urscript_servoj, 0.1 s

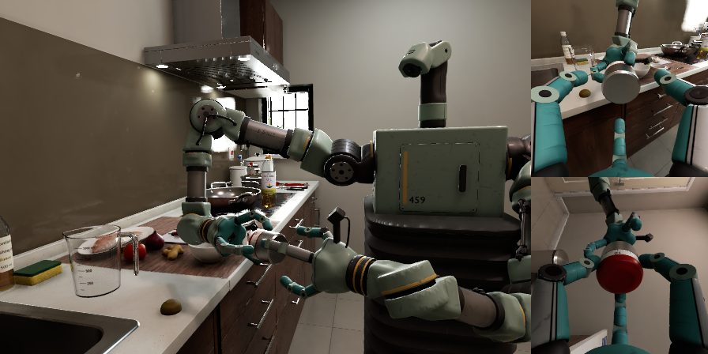R joints 156 64 130 112 15 99 12, 302 -374 999, 49 87 0, 46 -26 85, 55, tips 0 -36 146, 32 18 146, -28 18 146. L joints 45 -12 -52 78 -92 73 -144, 335 -312 998, -50 -87 0, -75 43 50, 98, tips 0 60 147, 48 -28 147, -49 -28 147. Torso joints 328. Camera 949 -178 1216, -96 -27 -11, -27 96 -2
servoj([2.7247, 1.1146, 2.2662, 1.9606, 0.2619, 1.7289, 0.2053]) # right
rq_move(157) # right
set_thumb([0.000, -0.036, 0.146]) # right
set_index([0.032, 0.018, 0.146]) # right
set_middle([-0.028, 0.018, 0.146]) # right
servoj([0.7925, -0.2047, -0.9129, 1.3548, -1.6101, 1.2800, -2.5178]) # left
rq_move(78) # left
set_thumb([0.000, 0.060, 0.147]) # left
set_index([0.048, -0.028, 0.147]) # left
set_middle([-0.049, -0.028, 0.147]) # left
set_torso([0.328])

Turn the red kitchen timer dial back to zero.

servoj([2.6977, 0.9890, 2.1920, 1.8957, 0.2458, 1.8050, 0.2043]) # right
rq_move(183) # right
set_thumb([-0.001, -0.011, 0.137]) # right
set_index([0.001, -0.003, 0.130]) # right
set_middle([0.000, 0.002, 0.133]) # right
servoj([0.8066, -0.1393, -0.8858, 1.3753, -1.5769, 1.3313, -2.5462]) # left
rq_move(1) # left
set_thumb([0.000, 0.080, 0.147]) # left
set_index([0.070, -0.040, 0.146]) # left
set_middle([-0.070, -0.040, 0.146]) # left
